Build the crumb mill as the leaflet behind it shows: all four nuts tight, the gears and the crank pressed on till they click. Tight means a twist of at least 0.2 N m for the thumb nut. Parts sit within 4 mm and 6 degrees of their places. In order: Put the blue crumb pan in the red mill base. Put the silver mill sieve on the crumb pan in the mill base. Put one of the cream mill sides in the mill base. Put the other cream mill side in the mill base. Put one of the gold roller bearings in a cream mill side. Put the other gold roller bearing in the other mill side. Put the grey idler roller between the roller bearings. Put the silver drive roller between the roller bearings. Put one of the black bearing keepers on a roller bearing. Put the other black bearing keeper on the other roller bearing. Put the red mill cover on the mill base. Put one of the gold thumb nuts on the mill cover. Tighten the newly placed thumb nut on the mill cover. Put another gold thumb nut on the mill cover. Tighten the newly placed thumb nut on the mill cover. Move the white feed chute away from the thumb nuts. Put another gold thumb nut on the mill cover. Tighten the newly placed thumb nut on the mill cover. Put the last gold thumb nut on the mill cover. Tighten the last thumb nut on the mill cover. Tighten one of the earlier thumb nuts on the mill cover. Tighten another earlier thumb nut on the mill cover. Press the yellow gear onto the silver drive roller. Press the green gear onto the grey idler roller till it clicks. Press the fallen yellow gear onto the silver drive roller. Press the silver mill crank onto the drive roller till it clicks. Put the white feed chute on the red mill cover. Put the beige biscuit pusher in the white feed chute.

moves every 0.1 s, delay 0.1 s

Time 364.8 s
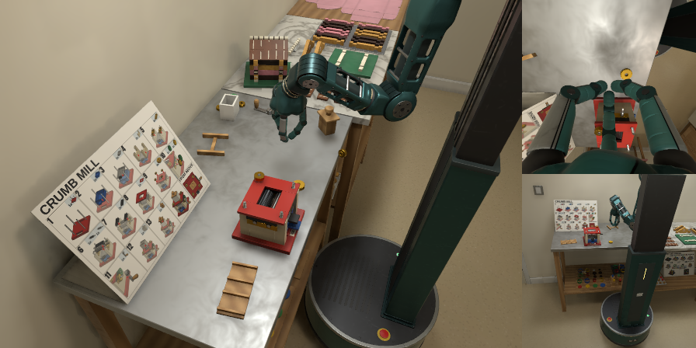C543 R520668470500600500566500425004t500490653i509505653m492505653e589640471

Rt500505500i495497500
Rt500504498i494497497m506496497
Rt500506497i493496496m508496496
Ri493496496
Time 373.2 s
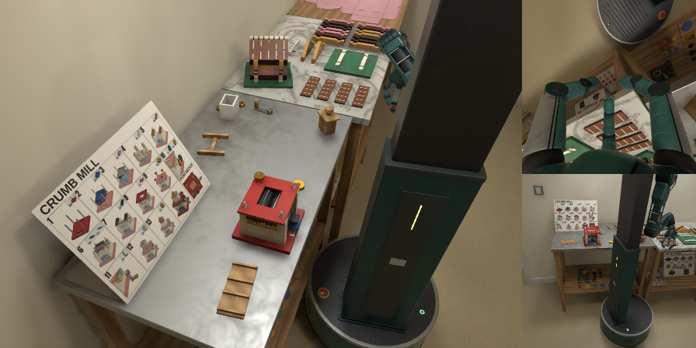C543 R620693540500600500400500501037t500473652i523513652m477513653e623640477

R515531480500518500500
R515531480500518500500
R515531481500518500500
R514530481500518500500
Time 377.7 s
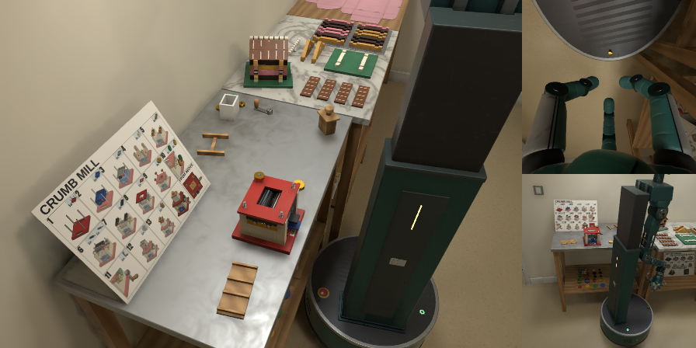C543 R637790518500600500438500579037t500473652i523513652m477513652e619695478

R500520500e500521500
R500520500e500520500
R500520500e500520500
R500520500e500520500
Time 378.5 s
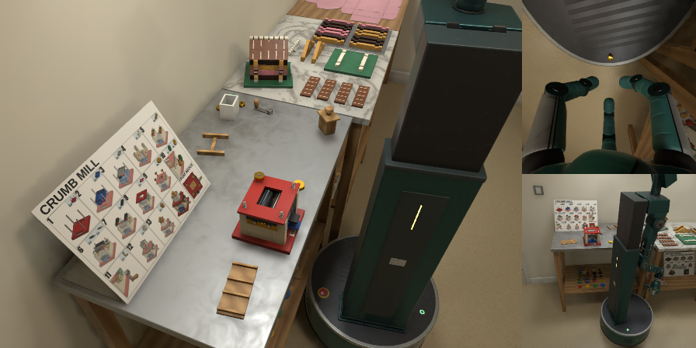C543 R637807518500600500438500579037t500473652i523513652m477513652e619712478

R500516500e500520498
R500512500e500518496
R500508500e500512498
R500504500e500505500
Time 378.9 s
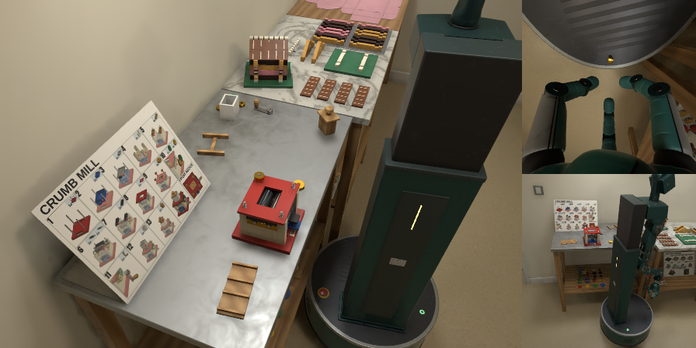C543 R637813518500600500438500579037t500473652i523513652m477513652e619720477

hold
hold
hold
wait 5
R500502500
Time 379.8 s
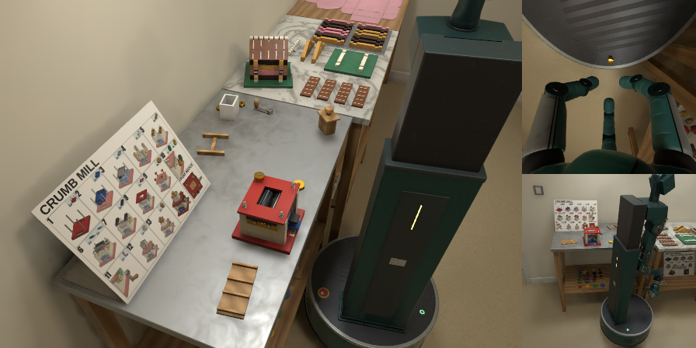C543 R637813518500600500438500579037t500473652i523513652m477513652e619720477

R500508500e500508501
R500515500e500516500
R500521500e500521501
R500526500e501521504
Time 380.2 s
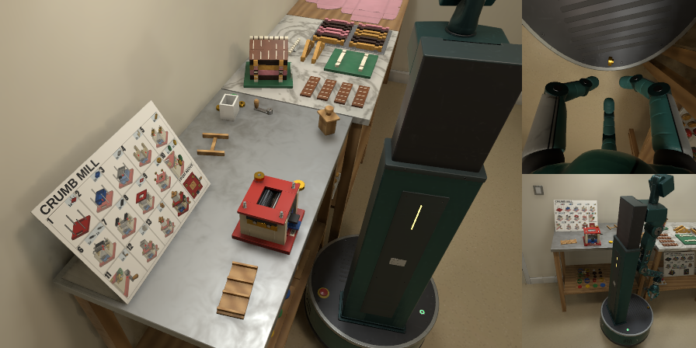C543 R637819518500600500438500579037t500473652i523513652m477513652e619725478

R500524501e501521503
R500522500e500521501
R500521499e500521500
R500520499e500520500
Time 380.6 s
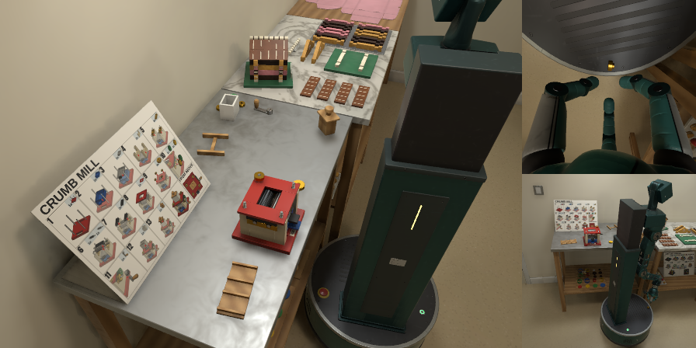C543 R637830518500600500438500579037t500473652i523513652m477513652e619734478

R500519500e500520500
R500519500e500520499
R500515500e500520497
R500508500e500514496
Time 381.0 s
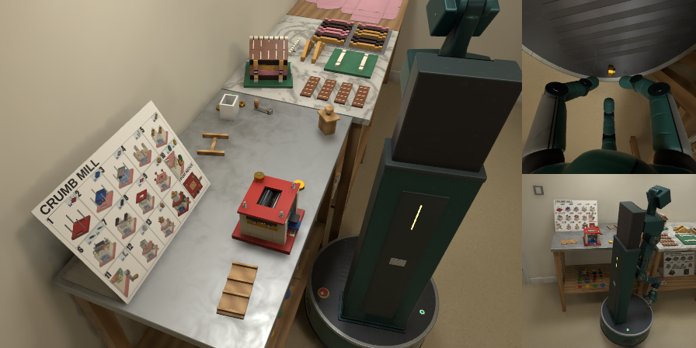C543 R637838518500600500438500579037t500473652i523513652m477513652e619743478

hold
hold
hold
hold
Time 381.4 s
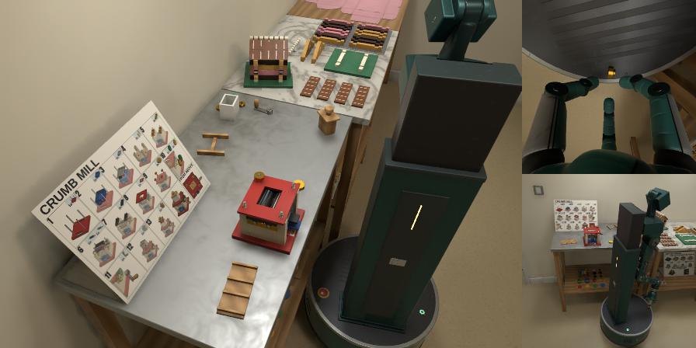C543 R637838518500600500438500579037t500473652i523513652m477513652e619744477

hold
R500500500
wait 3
R500501500500501500500
R500504503500504500500t500502499i498499499m503498499
R501508507500507500500t500505498i493496497m507496497
R501509506500508500500t500501500i499499500m502499500
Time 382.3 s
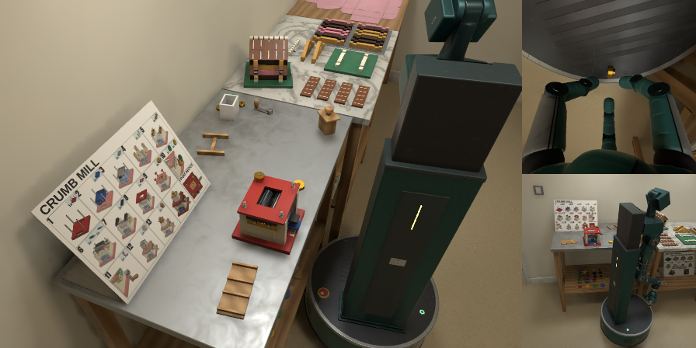C543 R637840520500600500443500582032t500475651i521512651m480512651e620745480

R501510504500506500500t500503499i495497498m505497498
R500514503500504500500t500498502i503501502m497502502
R500518503
R500520501t500498501
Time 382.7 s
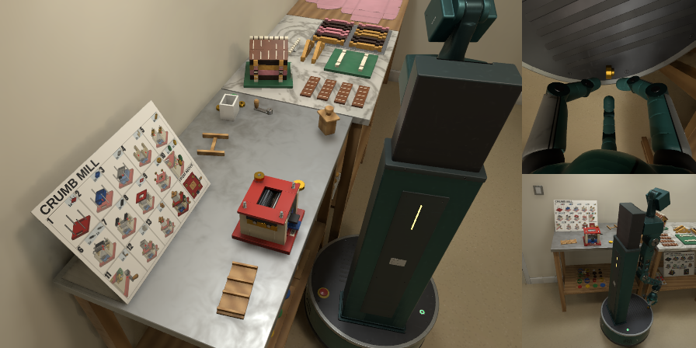C543 R637846521500600500449500586031t500475653i521512652m480511652e621745487

R500520501
R500516501
R500512500
R500507500
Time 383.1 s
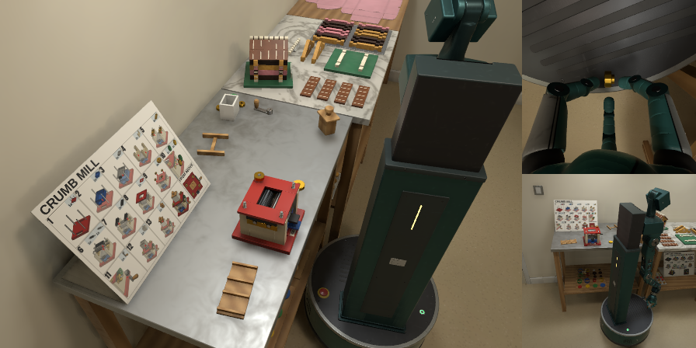C543 R637853522500600500449500586034t500475652i522513652m479512653e622744495

R500502500
hold
Rt500503500i498499500m503498500
Rt500505500i496497500m505497500
hold
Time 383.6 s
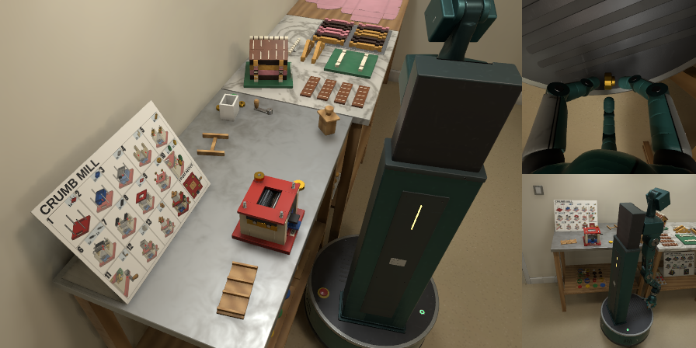C543 R637854522500600500448500586031t500476652i521512653m480512653e622744496

Rt500505500i495497500m505497500
Rt500505500i495497500m505497500
Rt500505500i495497500m505497500
Rt500505500i495497500m505497500
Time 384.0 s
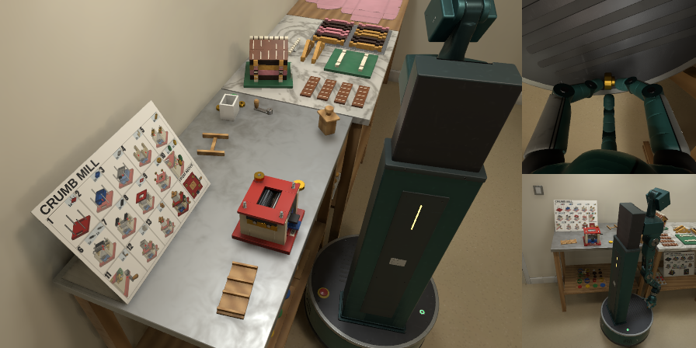C543 R637854522500600500448500586017t500483653i516509653m487508653e622744496

Rt500499500i500500499m505497500
Rt500499500m505497500
Rm506497499
Rt500502499i498499499m502499499
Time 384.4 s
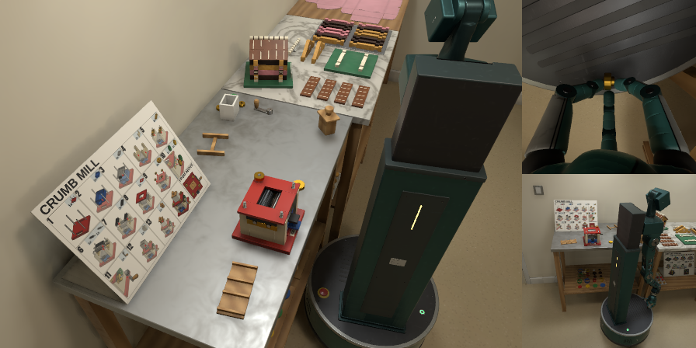C543 R637854521500600500448500586014t500482653i516509653m492505653e622744496

Rt500506497i493496497m506497496
Rt500509496i488493495m509495494
Rt500507497i491495496m507496496
Rt500507497i491495495m506497496
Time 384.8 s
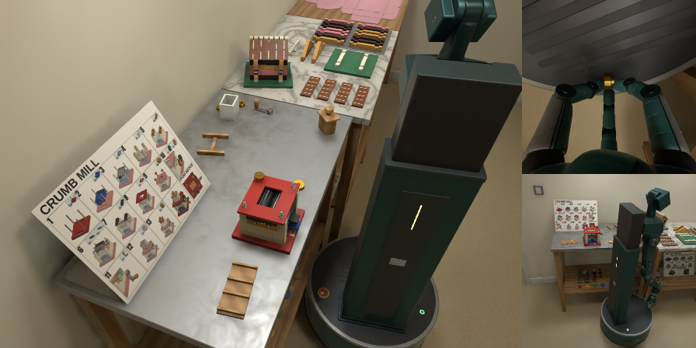C543 R637854522500600500448500586008t500484652i514508652m496502651e622744496

Rt500508496i491495495
Rt500509496i490494495m506496496
hold
Ri490494495
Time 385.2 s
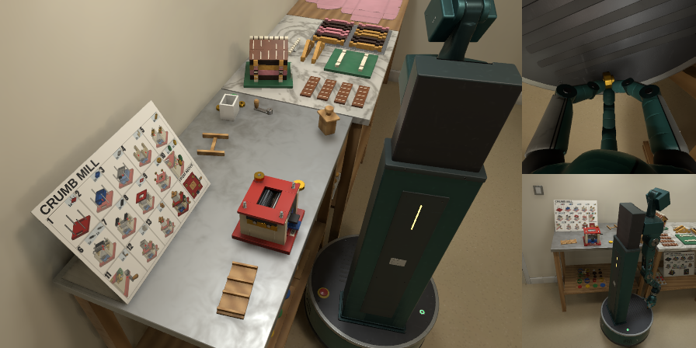C543 R637853522500600500449500586005t500486651i512507651m497502650e622744496

R500499499t500509496i489493494m506496496
R500496499i489493494
R501492500i489493493m506496496
R500488500
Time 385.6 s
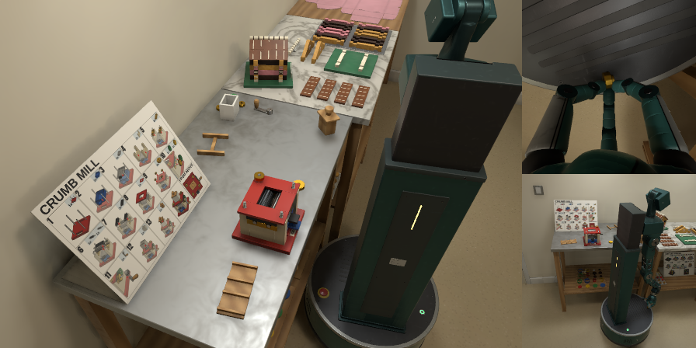C543 R637852522500600500448500586004t500486651i512507652m497502650e622744493

R500483500
R500480500
R500480500
R500483500
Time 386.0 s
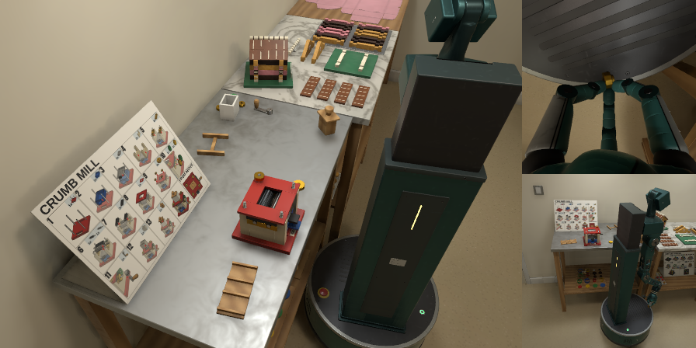C543 R637844522500600500448500586004t500486651i512507651m497502650e620745485

R500490500i488492493m505496497
hold
hold
hold
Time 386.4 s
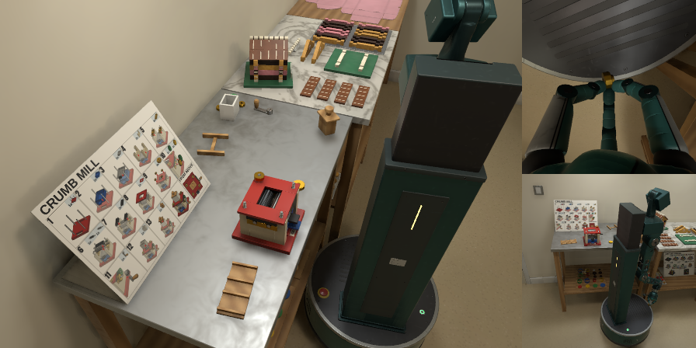C543 R637841521500600500448500586004t500486651i512507652m497502650e620745483

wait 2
Ri488492492m505496497
R500501500
Ri488492492m504496497
hold
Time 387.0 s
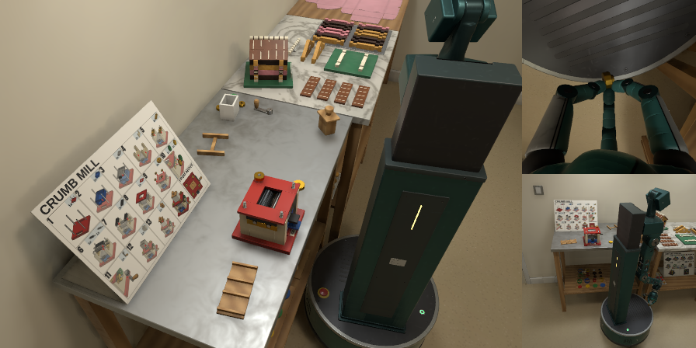C543 R637841521500600500448500586004t500486651i512507652m497502650e620745484

Ri488492492
Ri488491492m504497498
R501499500t500508496i489492492m503497498
R501496500t500506497i490493493m502498499
R500493500i491493494m501498499
R499491500t500505498i492494495m501499500
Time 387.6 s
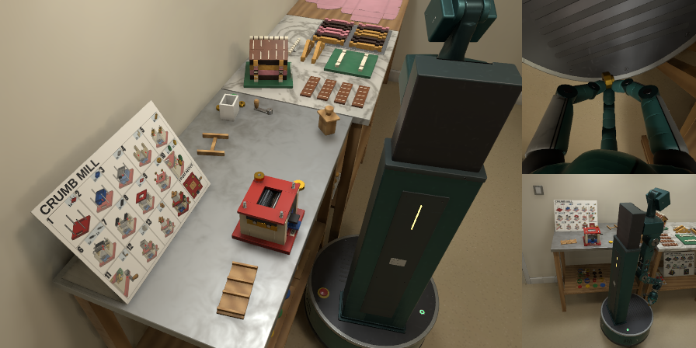C543 R638840522500600500448500586004t500486651i512507652m497502650e620745483

R500492500i493494495m500499499
R500495500t500504498i493495495m500499499
Rt500504499i495496497m500499500
Rt500502499i497497498m499500501
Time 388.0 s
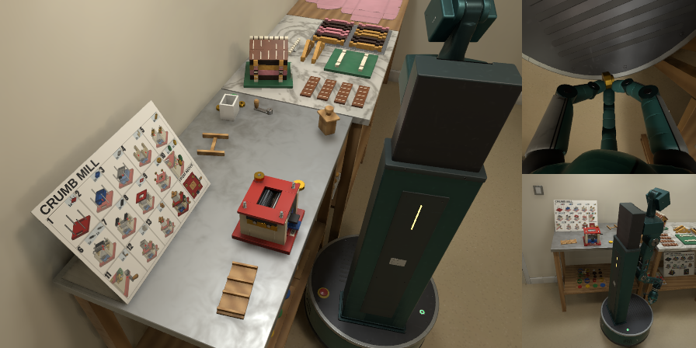C543 R637837522500600500448500586005t500486651i512507651m496502650e620745481

Rt500503499i497497498
Ri497497498
R500496500i497497498e500496501
R500489500e500489501
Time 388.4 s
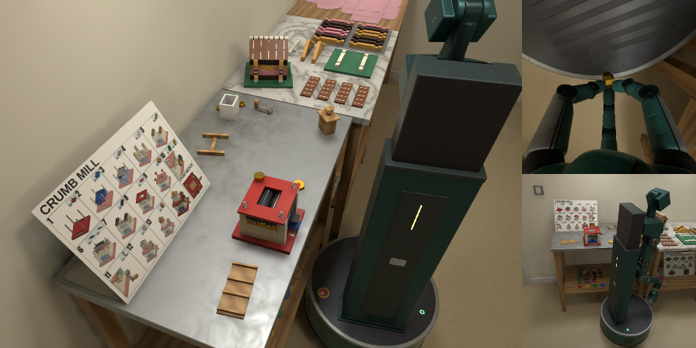C543 R637837521500600500448500586006t500486652i512507652m496503651e620744481

R500481500e500482501
R500475500e500479499
R500473500e500478498
R500475500e500479499
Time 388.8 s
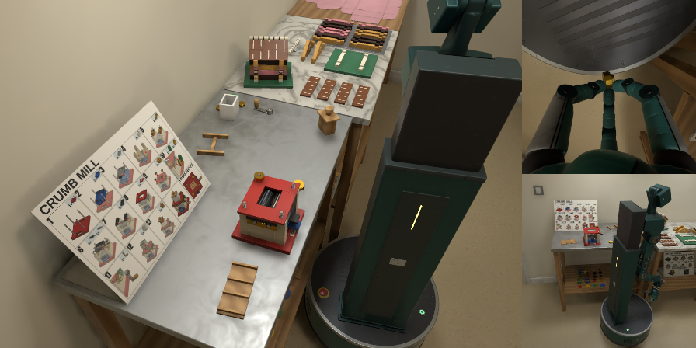C543 R637827522500600500448500586006t500486652i512507652m496503651e620735480

R500479500e500479501
R500479500e500479501
R500479500e500479501
R500480500e500479501
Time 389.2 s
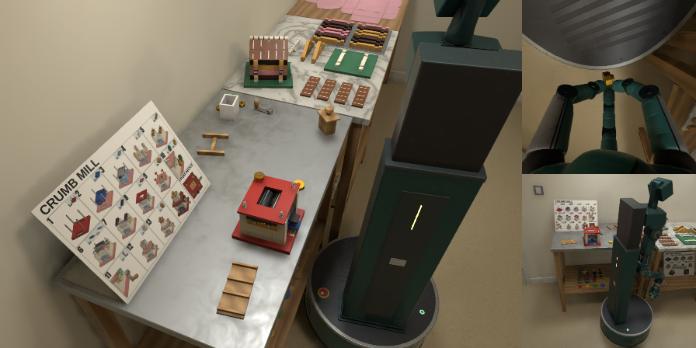C543 R637818522500600500448500586006t500486652i512507652m496503651e620726480

R500484500e501479503
R500490500e501484504
hold
hold
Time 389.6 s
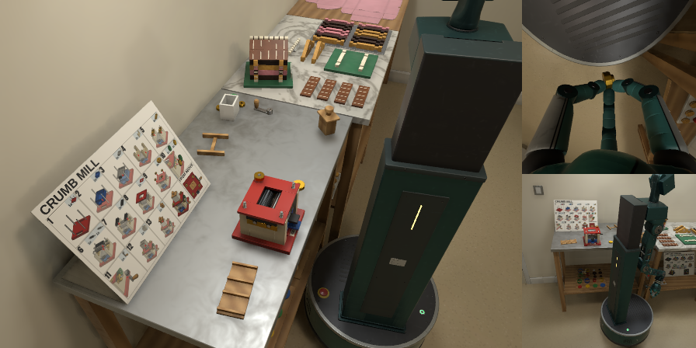C543 R637813521500600500448500586006t500486652i512507652m496503651e620719482

hold
hold
hold
R500498500
R500496500
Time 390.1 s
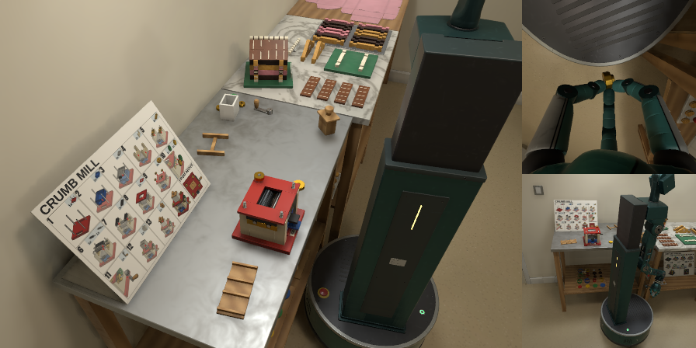C543 R637813522500600500448500586006t500486652i512507652m496503651e620720481

R500492500e500493501
R500488500e500486502
R500485500e500483502
R500482500e500482501
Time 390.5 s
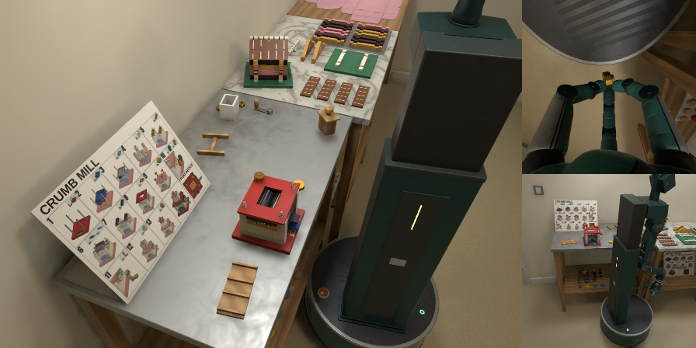C543 R637808522500600500448500586006t500486652i512507652m496503651e620715481

R500478500e500480500
R500474500e500479498
R500474500e500479498
R500477500e500479499
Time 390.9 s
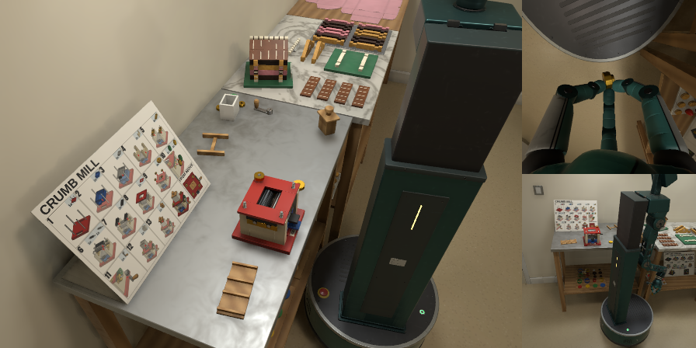C543 R637798522500600500448500586006t500486652i512507652m496503651e620706480

R500479500e500479501
R500480500e500479501
R500479500e500479501
R500478500e500479500
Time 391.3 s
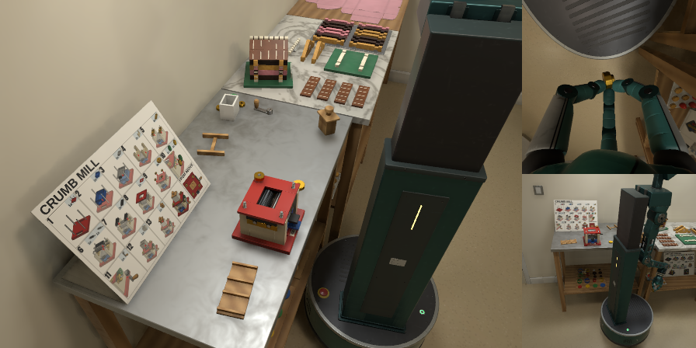C543 R637789522500600500448500586006t500486652i512507652m496503651e620696481

R500478500e500479500
R500478500e500479500
R500479500e500479501
R500479500e500479500
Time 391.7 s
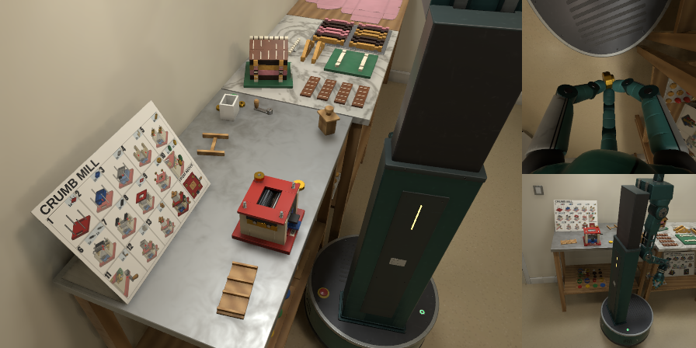C543 R637778522500600500448500586006t500486652i512507652m496503651e620687480

R500479500e500479501
R500478499e500479500
R500479500e500479501
R500479500e500479501
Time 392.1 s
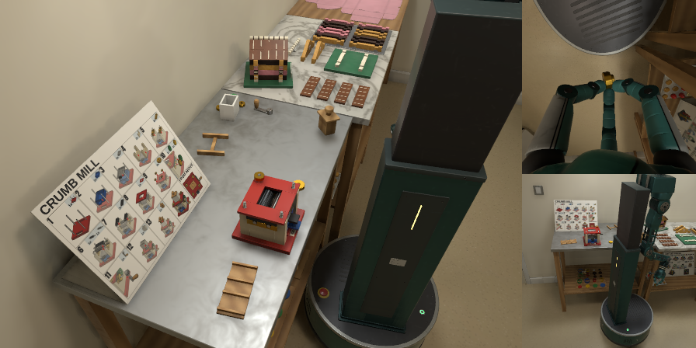C543 R637769521500600500448500586006t500486652i512507652m496503651e620678480

R500479500e500479501
R500479500e500479501
R500478500e500479501
R500478500e500479501
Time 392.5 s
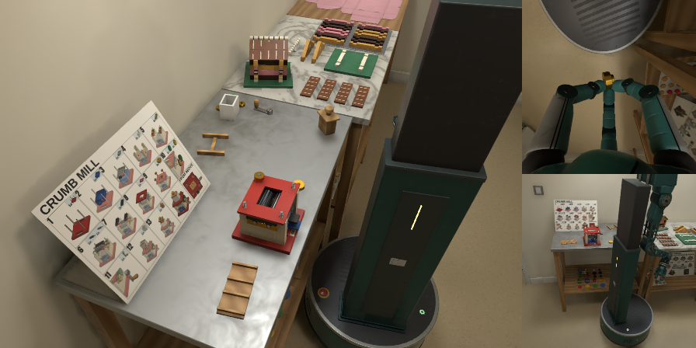C543 R637761522500600500448500586006t500486652i512507652m496503651e620668480

R500479500e500479501
R500480500e500479501
R500478500e500479501
R500478500e500479500
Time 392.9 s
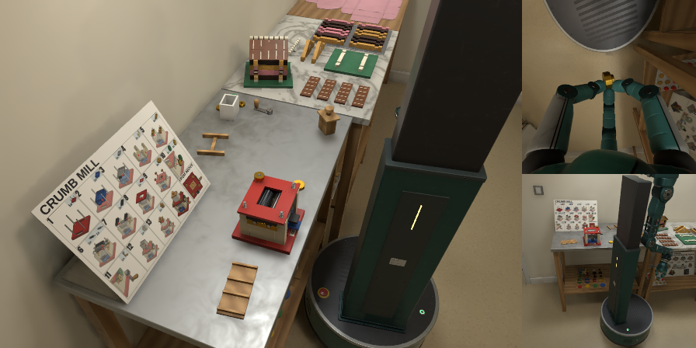C543 R637752522500600500448500586006t500486652i512507652m496503651e620659481

R500479500e500479501
R500478500e500479500
R500479500e500479501
R500480499e500479501
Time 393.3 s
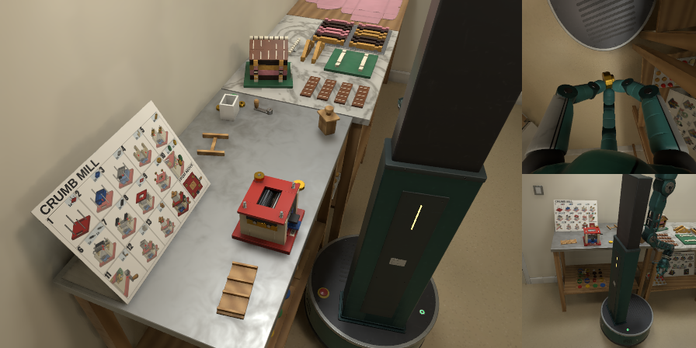C543 R637741522500600500448500586006t500486652i512507652m496503651e620650480

R500481500e500479502
R500484500e501479504
R500488500e501484503
R500492500e500491501
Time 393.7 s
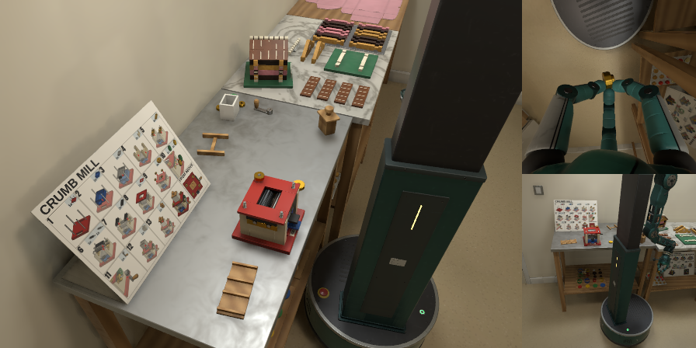C543 R637734521500600500448500586006t500486652i512507652m496503651e620641482

R500495500
hold
R500499500
hold
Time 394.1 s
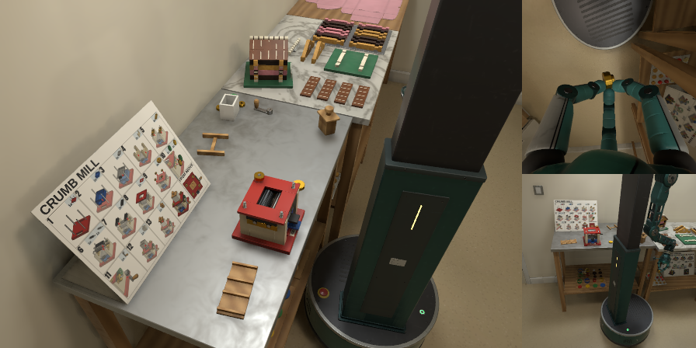C543 R637733522500600500448500586006t500486652i512507652m496503651e620640481

hold
R501494508501498500500
R503489517502495499500
R503484524504492499500
R503479529505490499500
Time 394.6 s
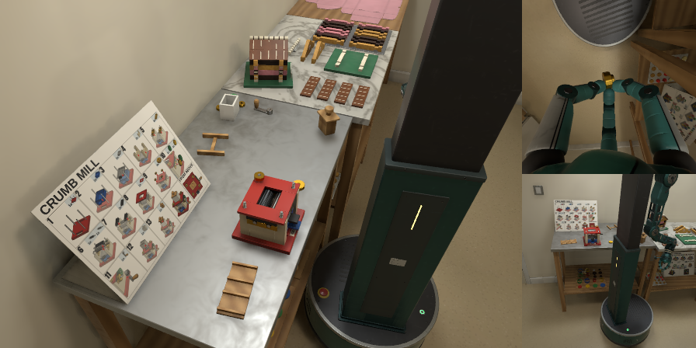C543 R638730526501600502444498583006t500486652i512507652m496503651e620640482

R504474533505488499500
R503470535506487498500
R502467535506486497500
R502465533506486497500
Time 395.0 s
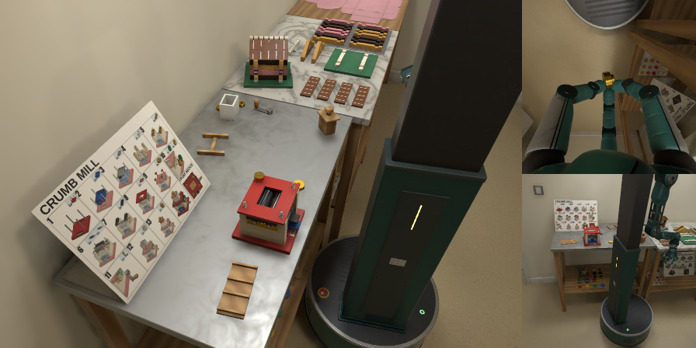C543 R639718541502599511430493571006t500486652i513507652m496503651e620640485

R501463532507487497500
R500461530506487497500m501499499
R500459528506487496500i495498497m501499499
R499459525506488495500i494498497m501498499
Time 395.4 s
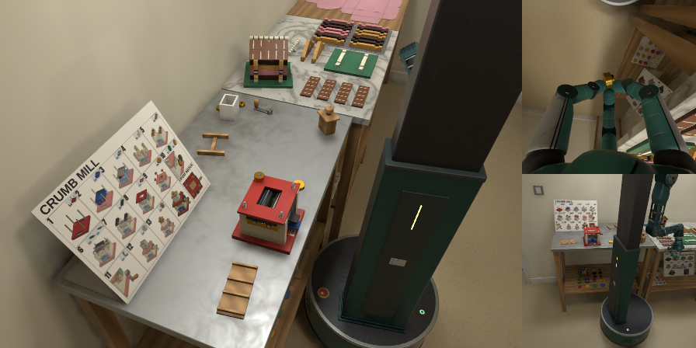C543 R640701555503598521416491554006t500486652i513507652m496502651e620640487

R498458522506488495500t499505498i493497497m502498499
R498457520506488495500i493497497m502498499
R498459516505490495500m502498499
R497463512505492496500
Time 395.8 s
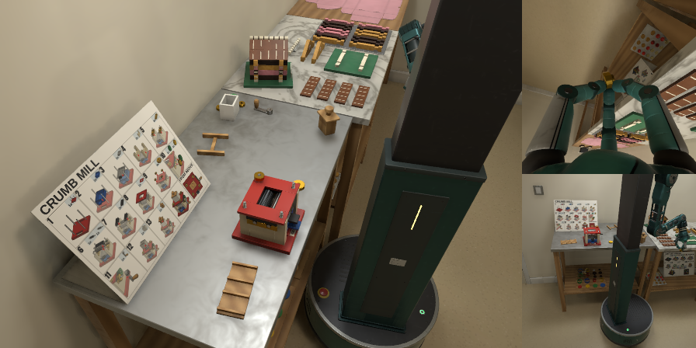C543 R639683565506595530408494538005t500486652i512507652m496502651e620640490

R497467509504493496500
R498471506503493497500
R498475505503494497500
R498480503503496497500
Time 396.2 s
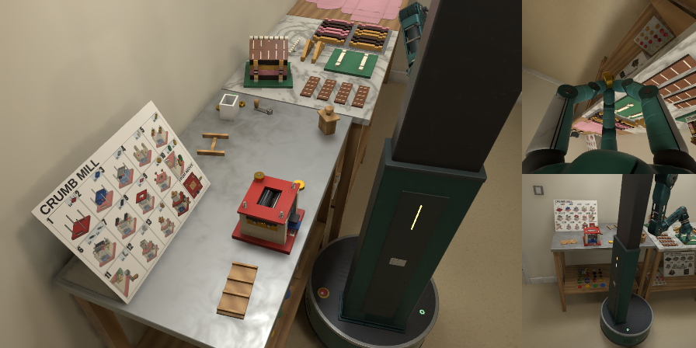C543 R638669568507593536404497527005t500486652i512507652m496502651e620640492

R499488501
hold
hold
hold
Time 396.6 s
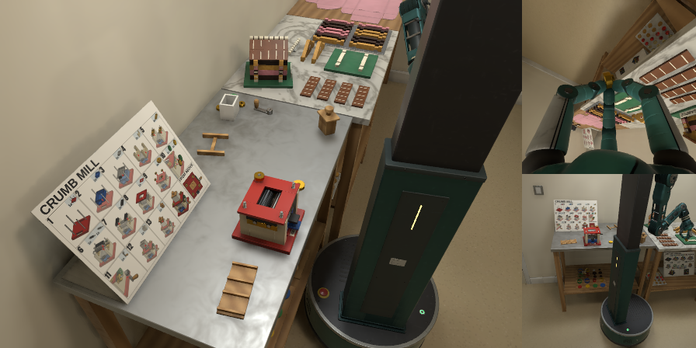C543 R637665569508592538403499525005t500486652i512507652m496502651e620640492

R500500500500499500500 B500500501
B500500506
B500500514
B500500523
R499500501 B500500530
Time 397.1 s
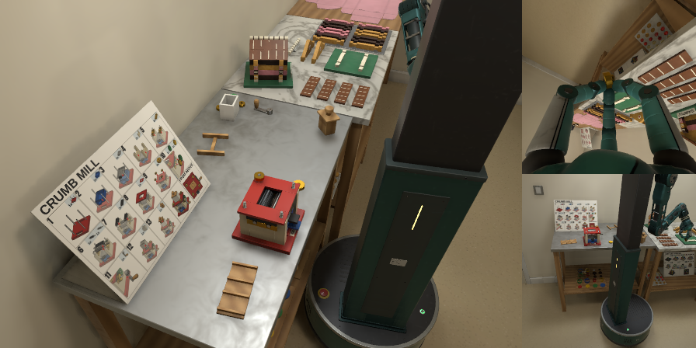C543 R635665569507592538402498521005t500486652i512507652m496502651e619640492

B500500537
R499500500 B500500543
B500500550
B500500555
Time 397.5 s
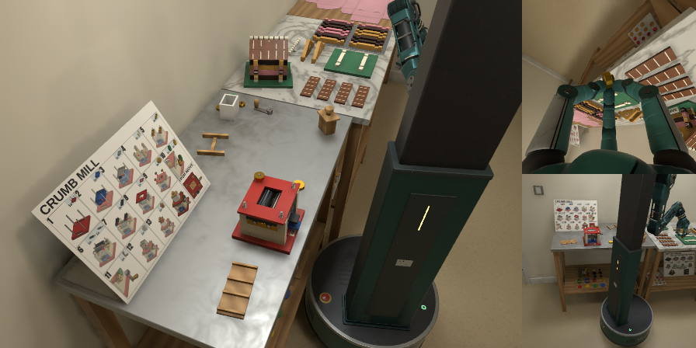C543 R622665571502592539400499510005t500486652i512507652m496502651e615640492

B500500561
B500500566
B500500571
B500500574
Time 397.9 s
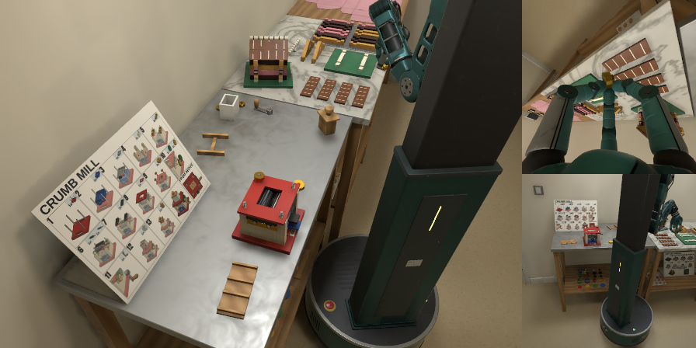C543 R602665570495592538400499491005t500487652i512507652m496502651e610640492

R499499500 B500500577
B500500580
B500500582
B500500583
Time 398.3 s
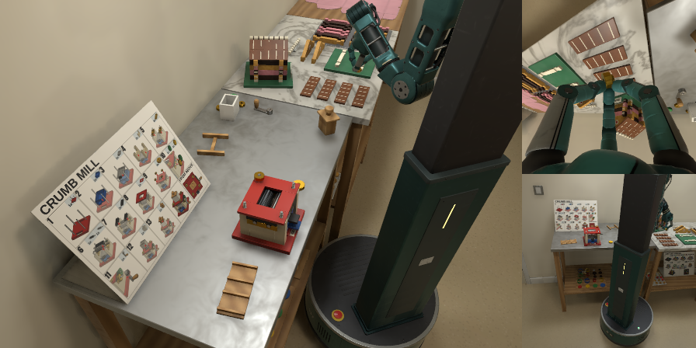C543 R578665564486592536405499467005t500487652i512507652m496502651e604640490

B500500583
B500500583
B500500583
B500500582
